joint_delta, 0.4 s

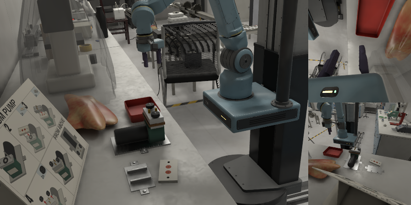R joints -13 14 -5 107 -17 69 57, 486 64 197, 0 0 -100, 94 35 0, 53. Torso joints 399. Camera 754 1292 570, -21 -89 -40, -96 26 -8

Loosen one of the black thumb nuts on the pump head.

R376560454440522505958496
